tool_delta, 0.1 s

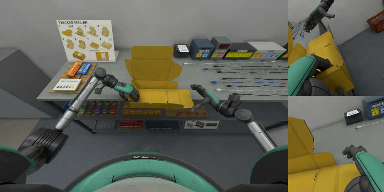R 253 437 310, -80 55 25, 27 -5 96, 96, tips 15 -36 106, 21 130 107, 4 130 109, -13 131 104, -31 125 84. L -81 484 317, 18 97 -17, -98 18 1, 28, tips 17 -38 122, 21 -80 125, 4 -82 125, -13 -82 121, -27 -80 109. Base. Head 0 50. Camera 1360, 0 80 59, 100 0 0

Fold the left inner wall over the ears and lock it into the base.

R500504507501500498500t500500500i500500500m500500500r500500500l500500499 L500500500500500500485t501479491i500515498m500506499r500504500l500500500 B500500500 E501500
